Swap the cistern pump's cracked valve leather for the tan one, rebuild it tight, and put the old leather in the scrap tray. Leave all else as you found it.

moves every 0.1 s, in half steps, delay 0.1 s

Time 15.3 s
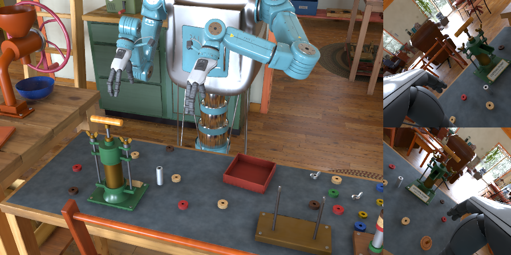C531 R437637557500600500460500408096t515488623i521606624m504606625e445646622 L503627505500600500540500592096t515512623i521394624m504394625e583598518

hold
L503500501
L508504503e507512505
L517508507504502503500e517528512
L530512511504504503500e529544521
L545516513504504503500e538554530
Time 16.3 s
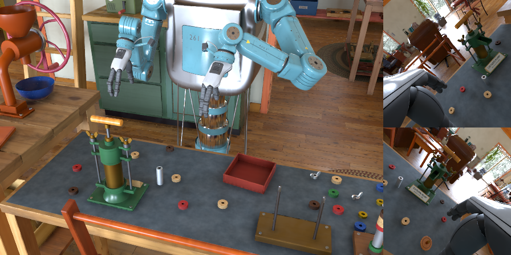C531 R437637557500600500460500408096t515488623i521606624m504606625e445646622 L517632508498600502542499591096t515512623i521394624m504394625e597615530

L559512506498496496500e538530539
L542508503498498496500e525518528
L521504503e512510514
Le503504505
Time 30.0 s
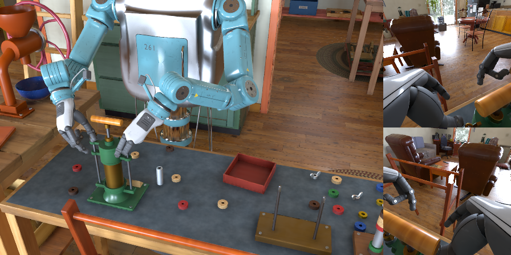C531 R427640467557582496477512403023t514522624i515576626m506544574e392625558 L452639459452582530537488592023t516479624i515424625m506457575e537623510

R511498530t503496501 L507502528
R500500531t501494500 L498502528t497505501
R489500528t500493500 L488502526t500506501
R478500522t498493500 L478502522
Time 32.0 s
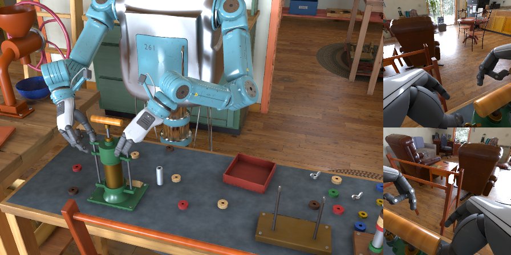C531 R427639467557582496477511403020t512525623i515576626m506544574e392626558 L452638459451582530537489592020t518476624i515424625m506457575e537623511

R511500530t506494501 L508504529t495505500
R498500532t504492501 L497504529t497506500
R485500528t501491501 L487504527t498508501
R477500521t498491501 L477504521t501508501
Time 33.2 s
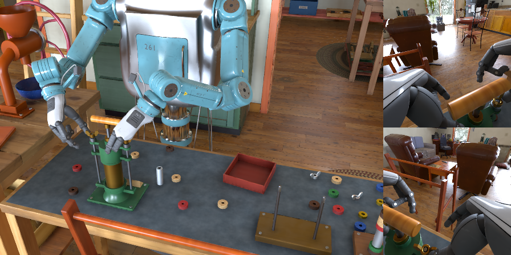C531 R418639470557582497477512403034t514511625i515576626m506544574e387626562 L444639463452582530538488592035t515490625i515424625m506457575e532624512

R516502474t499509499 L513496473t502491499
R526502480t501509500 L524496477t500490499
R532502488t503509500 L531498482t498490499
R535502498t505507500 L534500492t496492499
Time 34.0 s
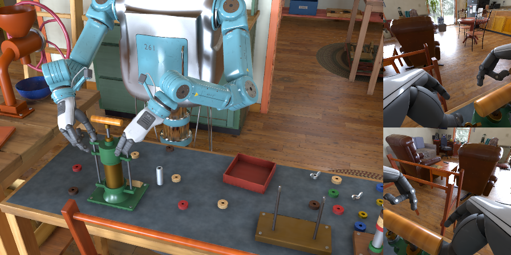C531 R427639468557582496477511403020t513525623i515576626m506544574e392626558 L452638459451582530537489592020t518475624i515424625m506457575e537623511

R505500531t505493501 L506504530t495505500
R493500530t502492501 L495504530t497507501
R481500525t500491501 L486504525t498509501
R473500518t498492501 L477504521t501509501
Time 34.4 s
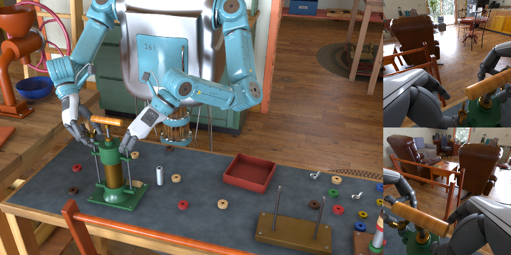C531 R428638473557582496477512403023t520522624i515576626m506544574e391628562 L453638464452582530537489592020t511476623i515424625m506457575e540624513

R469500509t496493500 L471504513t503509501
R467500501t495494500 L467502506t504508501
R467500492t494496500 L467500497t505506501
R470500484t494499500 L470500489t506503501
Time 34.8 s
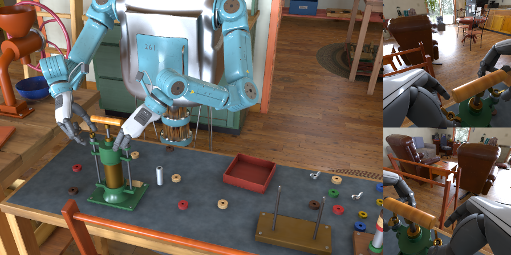C531 R422638474557582496477512403031t519514625i515576626m506544574e388628564 L448639467452582530537488592030t511486624i515424625m506457575e537625513

R477500476t494502499 L478498480
R490502471t499504500 L487496475t504496500
R503502471t501504500 L498496474t501495499
R514502475 L507496474t499495499
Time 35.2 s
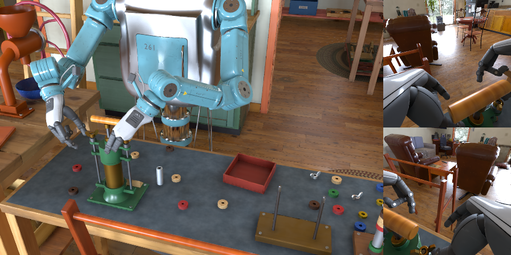C531 R418638469557582497477512403029t514516625i515576626m506544574e388625561 L444638462452582530537488592030t516485625i515424625m506457575e532622511

R520502481 L515496477t499497500
R527502486 L524498481
R530500494 L528496488
R530500503 L530498498
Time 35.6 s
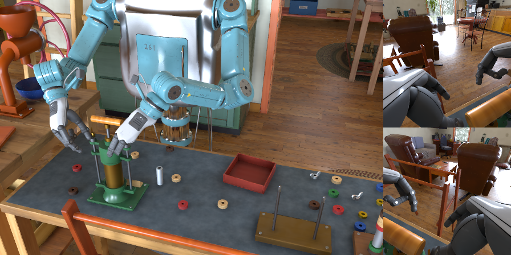C531 R423639466557582497477512403027t514517625i515576626m506544574e390624558 L448638458452582530537488592027t516482625i515424625m506457575e533621510

R529500512 L528498506
R523500520 L525502514
R516500523 L518502522
R507500528 L511502526
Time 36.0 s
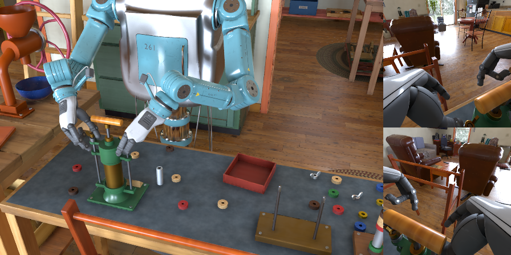C531 R428639469557582496477511403027t515518625i515576626m506544574e392627560 L454638460452582530537489592027t516482625i515424625m506457575e539623511

R498500528 L502502526
R488498524 L492502524
R479498520 L484504522
R471498513 L477504516
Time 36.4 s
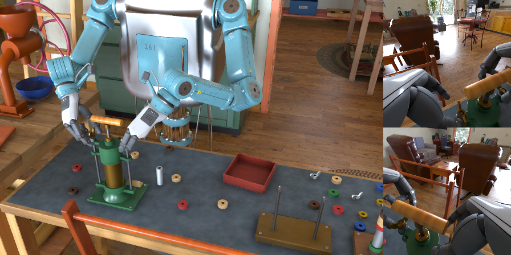C531 R427638474557582496477511403027t515518625i515576626m506544574e391629563 L453638465452582530537489592027t516482625i515424625m506457575e540625513

R471498505 L474504511
R474498497 L475502504
R479500495 L479500499
R486500494 L485500496
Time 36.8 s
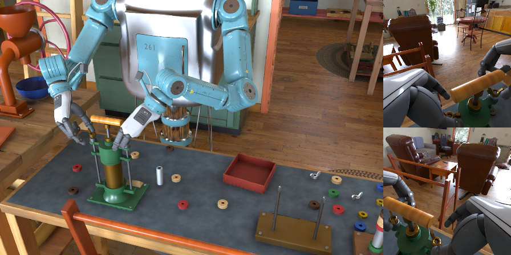C531 R422638475557582496477512403027t515518625i515576626m506544574e388628565 L448639467452582530537488592027t516482625i515424625m506457575e537625513

R491500496 L491500496
hold
hold
hold
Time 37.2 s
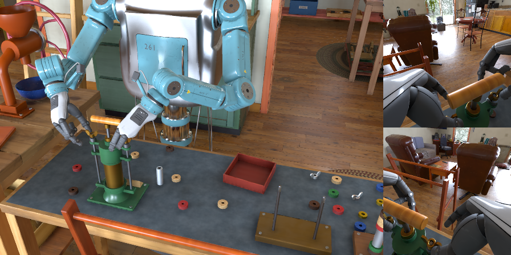C531 R420638474557582496477512403027t515518625i515576626m506544574e387628564 L446639466452582530537488592027t516482625i515424625m506457575e535625513

hold
hold
hold
R500498500
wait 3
R503498510493504504500t501505500i500495500 L508498503
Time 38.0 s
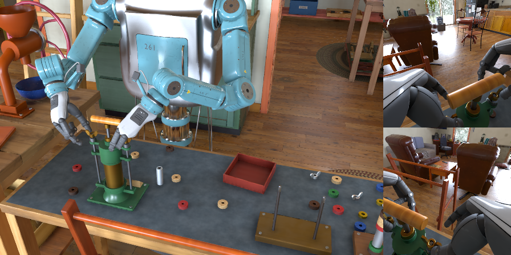C531 R420638474557582496477512403027t515518625i515576626m506544574e387628564 L446639466452582530537488592027t516482625i515424625m506457575e535625513

R505494520488508506500 L520498503498500501500t500497500i500502500
R506494526487510509500t500505500i499495500 L532494506492496502500t500495500i500504500
R505494522487510509500t500505500i500495500 L539490510487492500500i500504500
R505496513t500501500i500498500 L534490510484490499500t500495500i500504500
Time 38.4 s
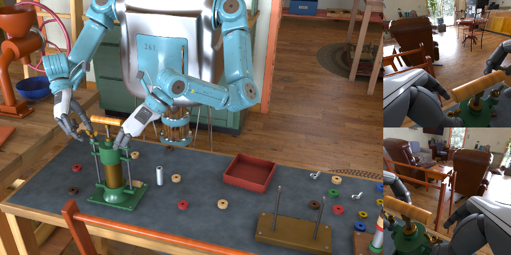C531 R421637477553584488472504404021t515522625i515571626m506544574e387631569 L450638467451583528536491593024t516480625i515426625m506457575e538626514

Rt501511497i502488497m500500499 L524492508487490500500t500495500i500504500
Rt500502500i500498500m500500501 L513496504491494500500t499496500i499504500
Rt501509498i501491498m500500499 Lt500499500i500501500
Rt501516495i502485495m500500497 Lt500490497i501510498m500500498
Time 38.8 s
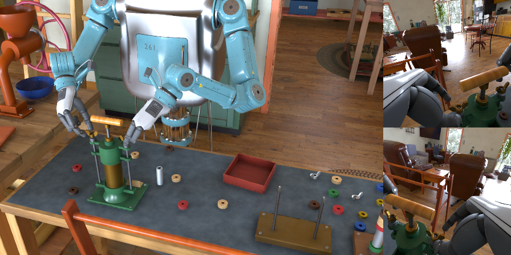C531 R421637478551585484470500405009t516529623i516563624m506544574e387632571 L456636468449585516530500595016t516475625i515430625m506457575e544628517

Rt499498501i499503501m500500501 Lt500499500i500502500m500500499
Rt499493502m500500501 Lt500493498i500506499m500500499
Rt499492503i498509503 Lt499502501i499498501m500500501
Rt500502499i500497499m500500499 Lt500498501i500502501
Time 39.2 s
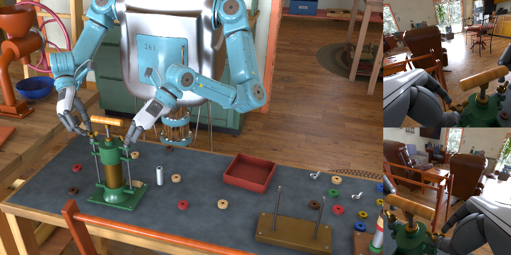C531 R421637478551585484470500405010t515530624i516565625m506543574e387632571 L456636468449585516530500595008t515470623i516435625m506457573e544628517

Rt500503500i500498500m500500501 Lt500499501i500502501
Rt500506500i500496500 Lt500496500i500504500
Rt500503501m500500501 Lt500495500i500506500
Rt500503500i500496500 Lt500495500i500506500
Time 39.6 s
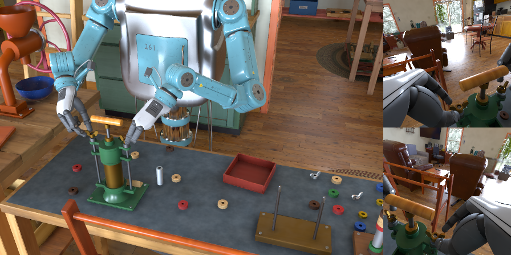C531 R421637478551585484470500405006t515532624i516562625m506543574e387632571 L456636468449585516530500595006t515468624i516437626m506457574e544628517

Rt500504500i500496500 Lt500496500i501505500
Rt500504500i501496500 Lt500496500i501506500
Rt500504500i501496500 Lt500496500i501506500
Rt500504500i501496500 Lt500496500i501506500
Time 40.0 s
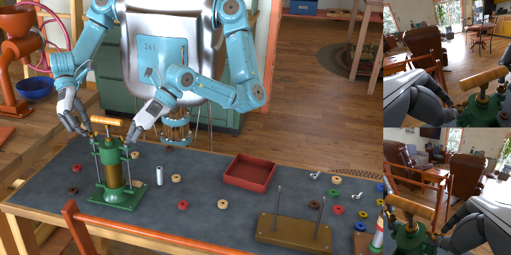C531 R421637478551585484470500405000t515537624i516558625m506543575e387632571 L456636468449585516530500595000t515463624i516443626m506457574e544628517

Rt500504500i500496500 Lt499495500i500504499
Rt500499500 Lt500497499i501505498
Rt500503499i500497499m500500499 Lt501492497i501508497m500500497
Rt500507497i501493497m500500497 Lt502488495i502510496
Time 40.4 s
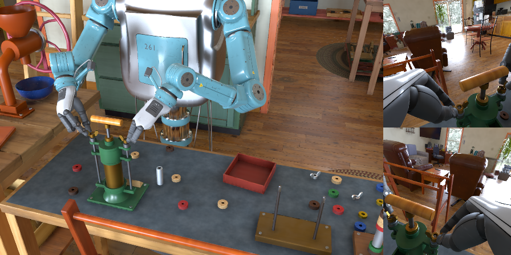C531 R421636478551585484470500405000t515539625i516555626m506543575e387632571 L456636468449585516530500595000t515462625i516447626m506457574e544628517

Rt501511496i502491496 Lt501487495m500500497
Rm500500497 Lt501488496i501508497m500500497
Rt501510497m500500497 Lm500500497
Ri501491497m500500497
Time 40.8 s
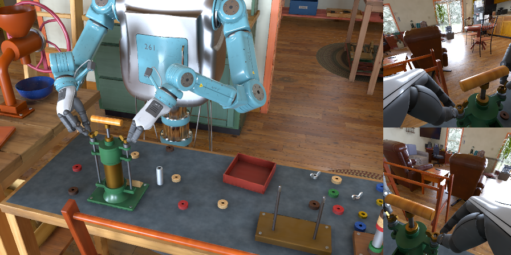C531 R421637478551585484470500405000t515540624i517554625m506544572e387632571 L456636468449585516530500595000t516463625i517449625m506456571e544628517

Rm500500497 Lm500500497
Rm500500497
Li501507497m500500497
Rm500500497 L500500500500498500500
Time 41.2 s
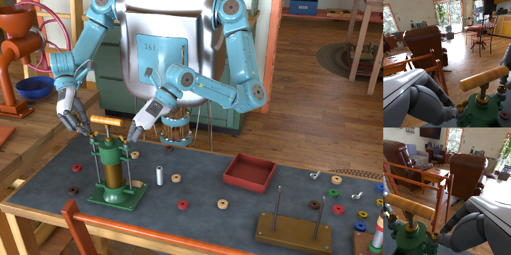C531 R421637478551585484470500405000t515540624i516554625m506544568e387632571 L456636468449585516530500595000t516463625i517449625m506456567e544628517

R499500498500492500500 L499500503500492500500m500500497
R498498496500484500500m500500497 L500500504500486500500
R498496496500482500500 L500496504500482500500
R500492496500482500500 L500492504500482500500m500499499
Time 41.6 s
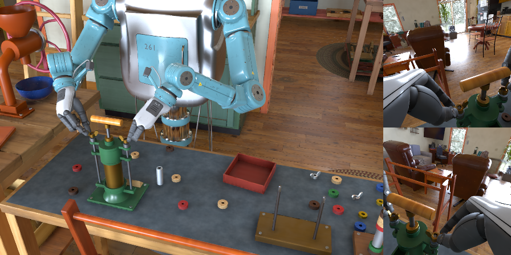C531 R421636478552585488477500403000t515540624i516554625m506544565e385631570 L456636468448585512524500597000t516463625i517449625m506456564e543630518

R501488497m500501498 L500488504500488500500
R499486498500496500500 L501486502
R500486500 L502486499
R500488500 L500488500
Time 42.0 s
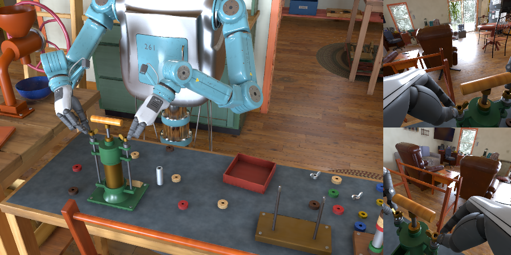C531 R421634478552585491483500401000t515540624i516554625m506545563e384629568 L456634469448585509516500599000t515463625i517449625m506456563e542630518

hold
hold
hold
R488500506 L512500501
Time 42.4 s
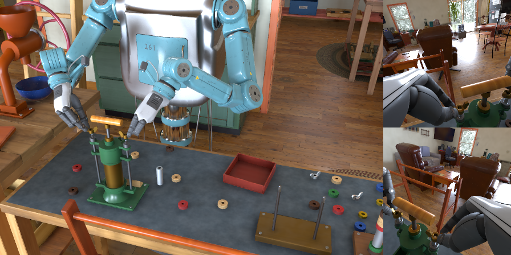C531 R421633478552585491483500401000t515540624i516554625m506545563e384628568 L456633469448585509517500599000t515463625i517449625m506455563e542629518

R473502514 L526500503
R454510523500504500500 L546506506e546500511
R440526528500508500500 L561514510500498500500
R439552526498516501500 L567536513500494500500
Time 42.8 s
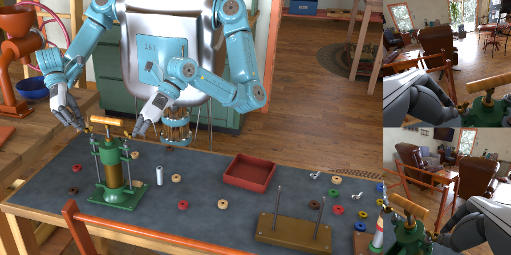C531 R416634480552585491482500402000t515540624i516554625m506545563e381629571 L461633469448585509517500599000t515463625i517449625m506455563e547630519

R445576523500524500500 L563556513500490500500
R448592522500530500500 L558576513499486498500
R450598521498534501500 L556586512499484498500
R452602520499534503500 L552592514500484500500
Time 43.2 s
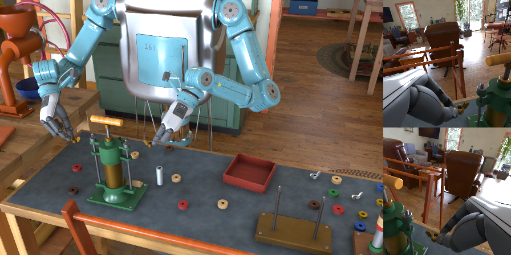C531 R404648485550585482467500406000t515540624i516554625m506545563e380635584 L474644471447585505510500600000t515463625i517449625m506455563e560633528

R454604519499534503500 L552592514500482500500
R451604518500534500500 L554592513499482498500
R454602519500534500500 L554592513499482498500e528510560
R461592515499528503500 L552590514499484498500t502487495i501506497m500499499
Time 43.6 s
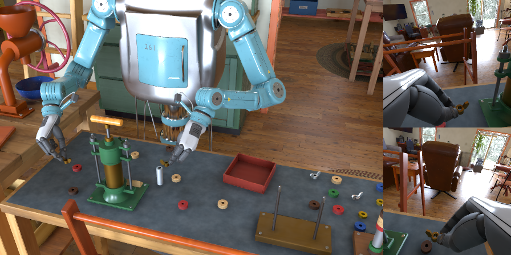C531 R393669489544585470445499416000t515540624i516554625m506545563e386641596 L485663474447585498498501600000t515463625i517449625m506455563e567637543

R471580513499522503500 L549588513499484498500
R481562507500514500500 L541578511499486498500
R491546505500508500500 L529568508500490500500
R496530500 L515552504
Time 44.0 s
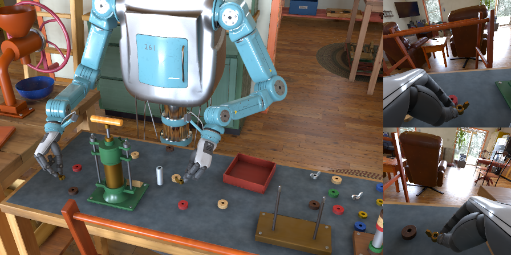C531 R387686492538585463432499426000t515540624i516554625m506545563e393645600 L495681476449586492486501599000t515463624i517449625m506455562e571639554

R500518500 L505538502500498500500
R500508500 L503524501
R500502500 L501516502
hold
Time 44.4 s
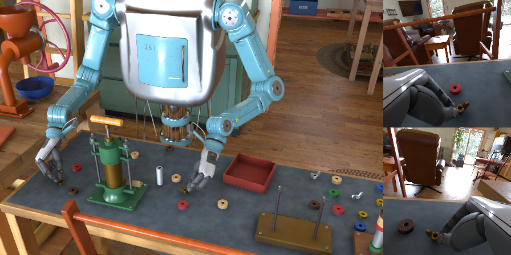C531 R386691492537585463431498427000t515540624i516554625m506545563e394645600 L498690476449585491484501599000t515463624i517449625m506454562e569641557

hold
hold
Rt501505498i501496498 Lt501493498i500503499
Rt501500500i500499500 Lt501500500i500499500
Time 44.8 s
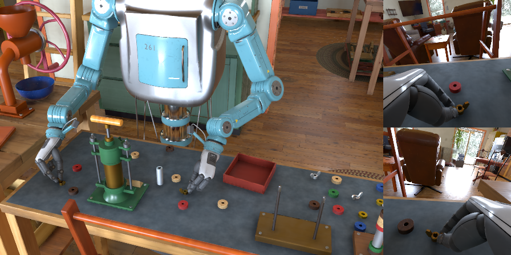C531 R386691492537585463431498427000t515540624i516554625m506545563e394645600 L498691476449585491484501599000t515463624i517449625m506454562e569641557

Rt500499500i500501500 Lt500501500
Rt500498500i500501500 Lt500501500i500498501
Rt500498500i500502500 Lt500501500i499497501
Rt500497500i500503500 Lt500501499i499495501
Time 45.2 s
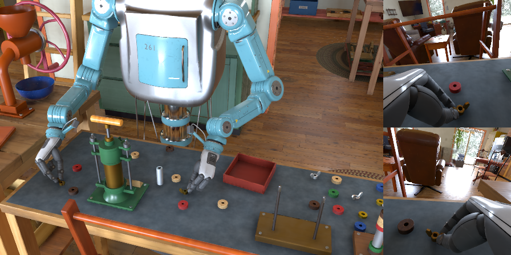C531 R386691492537585463431498427000t515538624i516555625m506545562e394645600 L498691476449585491484501599000t515466625i517450625m506454562e569641557

Rt500492500i499509500m500499504 Lt500508499i498484501m500501504
Rt500492500 Lt500511500i498485500m500501506
Ri499507500m500499508 Lt500508500i499488499
Lt500502500i500496499m500503505
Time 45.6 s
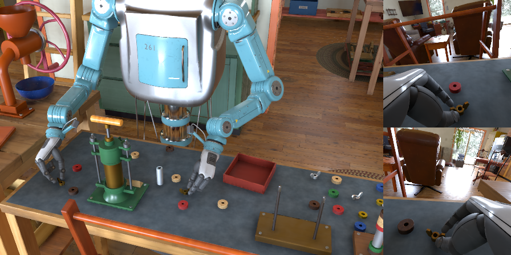C531 R386691492537585463431498427006t515532624i516562625m507544565e394645600 L498691476449585491484501599009t515471624i515439627m506455566e569641557

Lt500498500m500501504
Rt500499500m500501503 Lt500497500m500500505
R500496500m500500502 L500496500
R500490500m500500502 L500488500m500500502
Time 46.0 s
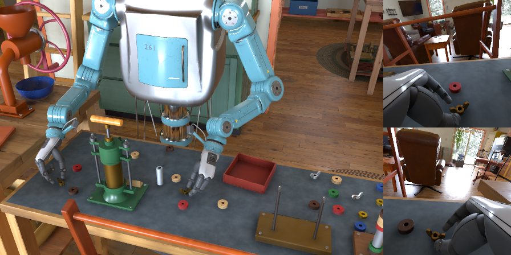C531 R386691492537585463431498427011t515529624i515565625m507544572e394645600 L498691476449585491484501599012t515473624i515434626m506457572e569641557

R504476498500498500500t500496500i500504500m500500502 L495474498500502500500t500503500i500497500m500500502
R510458497500496500500e484494499 L487456496500506500500t500504500
R522438491500490500500t500496500 L471436492500512500500
R536426486502482499500 L453422488500518500500
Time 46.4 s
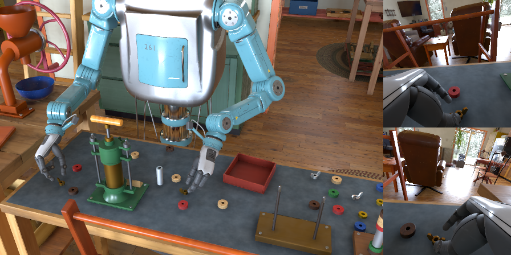C531 R387686492537585463432498427015t515526624i515568625m507544574e393645600 L496685476449585492486501599014t515474624i515432626m506457574e570640556

R546416481502478499500 L441416485503524501500e496482430
R554414479502474499500 L436414483503526501500e488478423
R556412478499474498500 L434412484501528502500e478478421
R557410480499472498500 L432412485501528502500e468478424
